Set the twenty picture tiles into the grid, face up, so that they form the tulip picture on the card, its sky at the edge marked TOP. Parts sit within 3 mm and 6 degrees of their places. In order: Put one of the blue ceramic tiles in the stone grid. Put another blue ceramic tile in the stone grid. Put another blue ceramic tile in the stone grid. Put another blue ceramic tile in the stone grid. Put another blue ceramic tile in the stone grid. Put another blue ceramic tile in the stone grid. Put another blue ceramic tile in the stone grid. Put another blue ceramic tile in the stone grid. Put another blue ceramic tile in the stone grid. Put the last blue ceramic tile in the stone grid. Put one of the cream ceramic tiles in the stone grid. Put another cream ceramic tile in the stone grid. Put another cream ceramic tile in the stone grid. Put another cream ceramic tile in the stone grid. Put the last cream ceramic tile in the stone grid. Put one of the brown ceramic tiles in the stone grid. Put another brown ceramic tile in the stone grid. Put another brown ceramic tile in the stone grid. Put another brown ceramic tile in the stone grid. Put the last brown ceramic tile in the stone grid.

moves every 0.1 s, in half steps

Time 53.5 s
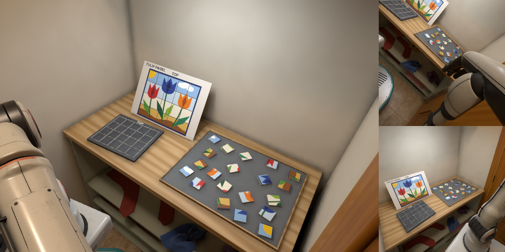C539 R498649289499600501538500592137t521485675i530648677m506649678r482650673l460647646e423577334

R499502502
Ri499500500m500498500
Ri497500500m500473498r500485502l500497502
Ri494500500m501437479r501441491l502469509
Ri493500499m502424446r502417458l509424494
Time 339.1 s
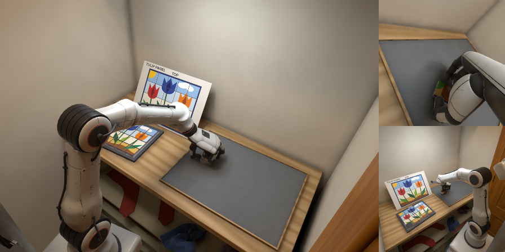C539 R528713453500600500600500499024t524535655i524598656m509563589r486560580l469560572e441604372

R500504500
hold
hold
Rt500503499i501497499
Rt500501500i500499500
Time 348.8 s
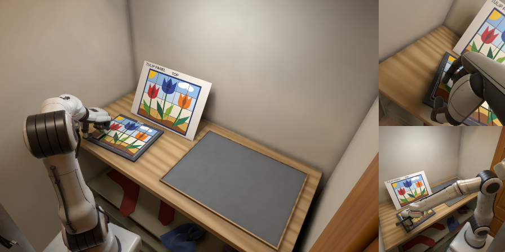C539 R395708486489599506548500588025t523534655i524596657m509564589r485561580l469559572e425602363

hold
R501500498
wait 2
R503500500
hold
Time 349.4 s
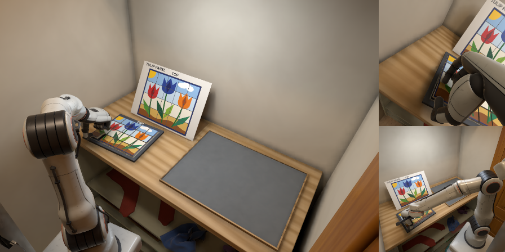C539 R395707486489599506548500588025t523534655i524596657m509564589r485561580l469559572e425602362

hold
hold
R503506500
R506512499
R504514498
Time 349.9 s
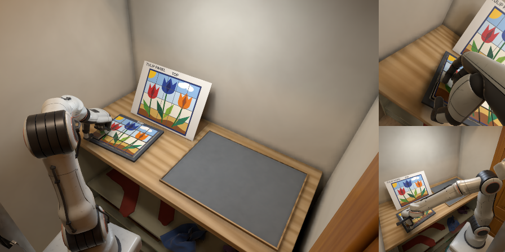C539 R396709486489599506548500588025t523534655i524596657m509564589r485561580l469559572e425602363

R501512498502500501500
R500510500
R503508500
hold
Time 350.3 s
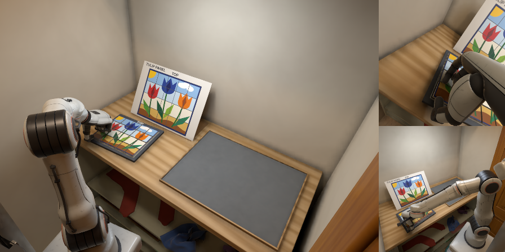C539 R396711486489599506548500588025t524534655i524596657m509564589r485561580l469559572e425602363

hold
hold
R498502499500498500500
hold
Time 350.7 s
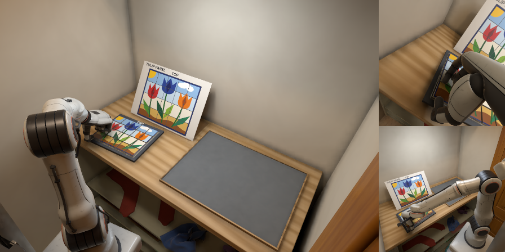C539 R396711486489599506547500588025t523534655i524596657m509564589r485561580l469559572e425602363

R500500500
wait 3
Rt501504499i501496499
Rt499500500i500499500
Rt500499500i500501500
Rt500498500i500502500
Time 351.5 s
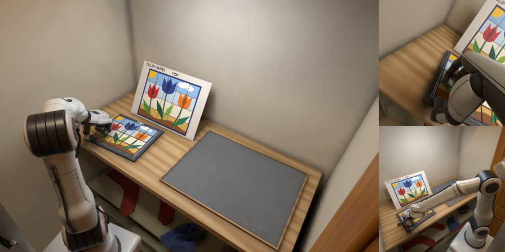C539 R396711486489599506547500588025t523534655i524596657m509564589r485561580l469559572e425602363

Rt500497500i500503500
Rt500499500i500504500m500499507r501497504l501497504
Rt500501499i500502499m500497510r501495506l500498504
Rm500498511r500498508l501498508
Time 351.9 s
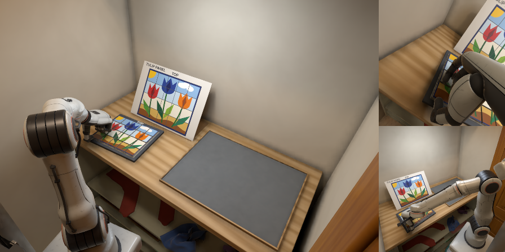C539 R396711486489599506547500588028t523532655i524600657m509562596r486558584l469557576e425602363

Rm500500508r500499505l501499506
Rm500501506r500500503l501500503
Rr500500503l500500502
Rr500500503l500500503
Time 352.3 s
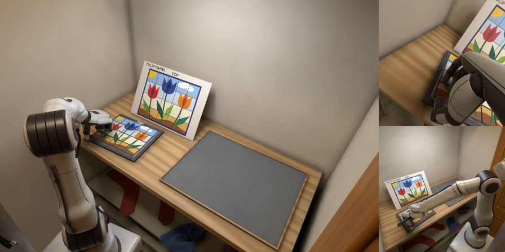C539 R396711486489599506547500588027t523533654i524600656m509562604r486557589l470556581e425602363

Rr500500503
R500498500t499496506i498505506r500500503
R500488500t496492514i497510516l501499501
R505480497t498489519i499507518
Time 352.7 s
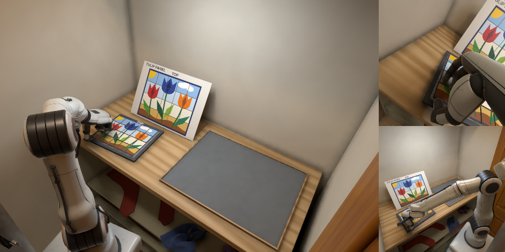C539 R396710486489599506547500588030t523530658i523602660m509562605r486557593l469556584e425602363

R514478493t502491515i500505514
R527480489t502496508i501504508
R540476486498502499500t500497503i499508505
R552462484498502499500t501499501i499505501
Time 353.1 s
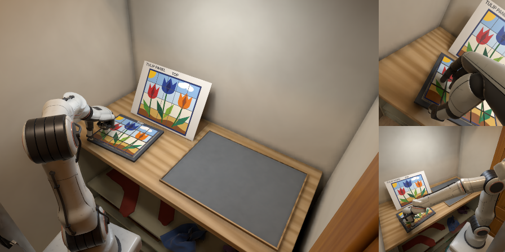C539 R401703484489599506547499588046t522520677i522611680m509562605r486557594l470555584e427601357

R561438480497502497500t502500500i499502499
R566422477t499501499i500499498
R569418476497502497500
R569420476498504496500
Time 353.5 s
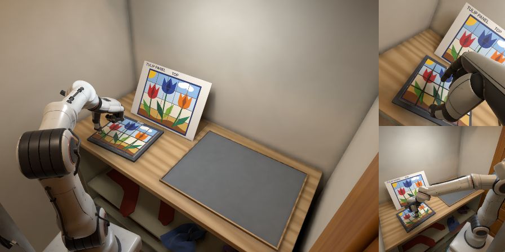C539 R415688480490599505548500588046t522520677i521613678m509562605r486557594l470555584e430602346

R568418478
R569436476498502496500
R568468478495502496500
R568492478495502496500
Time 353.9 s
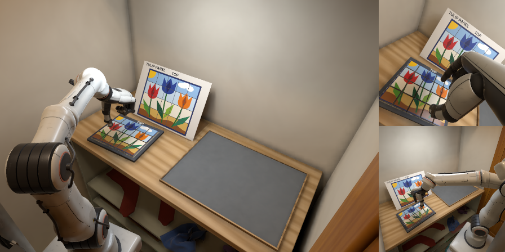C539 R428674475492600505550500587046t521520676i521613678m509562605r486557594l470555584e429603337

R568500478498502496500
R569502476498504496500
R569502476498504496500
R568502478498502496500
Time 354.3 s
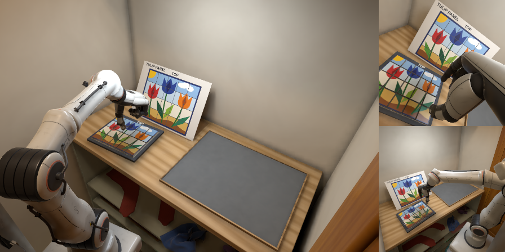C539 R443674471493600504551500586046t521520676i521613678m509562605r486557594l470555584e426604334

R568502478498502496500
R568502478498504496500
R566502477498504496500
R568502478
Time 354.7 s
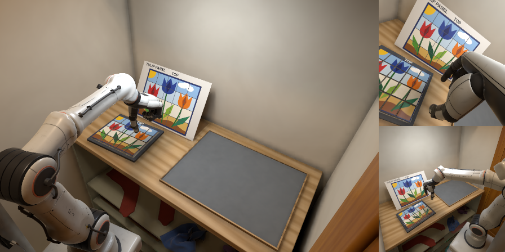C539 R460674465495600503553500585046t521520676i521613678m509562605r486557594l470555584e422604333

R568502478498502496500
R569502476497504495500
R566502477
R568502478498502496500
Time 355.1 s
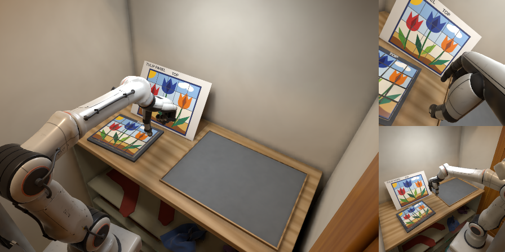C539 R475674460497600502554500584046t521520676i521613678m509562605r486557594l470555584e419604335

R568502478498502496500
R565500478498504496500
R561502480
R550502484498502496500
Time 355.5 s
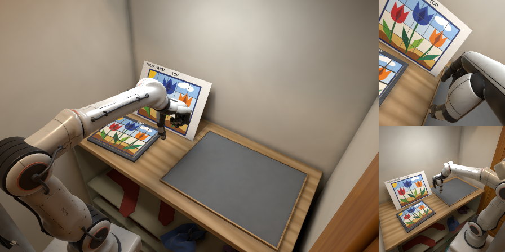C539 R488674456498600501556500583046t521520676i521613678m509562605r486557594l470555584e418603339

R539502488
R526500490
R516502493
R508502496
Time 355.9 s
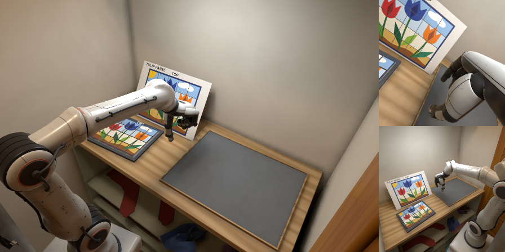C539 R496674454499600500556500583046t521520676i521613678m509562605r486557594l470555584e418603342

hold
hold
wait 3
R499504502
hold
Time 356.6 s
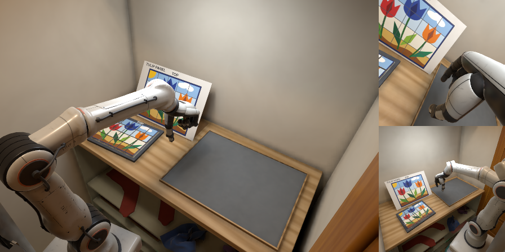C539 R496674454500600500556500583046t521520676i521613678m509562605r486557594l470555584e418603342

hold
R500500500500502500500
hold
hold
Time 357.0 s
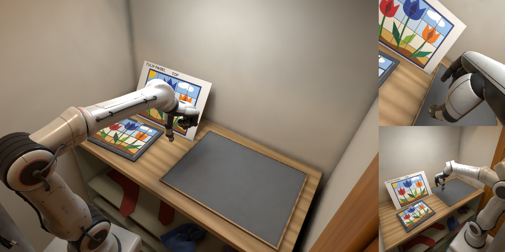C539 R496674454500600500557500582046t521520676i521613678m509562605r486557594l470555584e418603342

hold
hold
hold
hold
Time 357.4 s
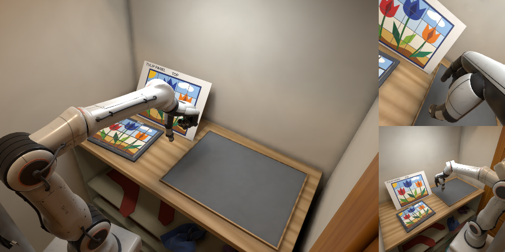C539 R496674454500600500557500582046t521520676i521613678m509562605r486557594l470555584e418603342

hold
hold
hold
hold
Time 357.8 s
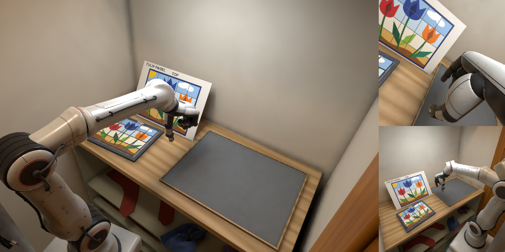C539 R496674454500600500557500582046t521520676i521613678m509562605r486557594l470555584e418603342

done
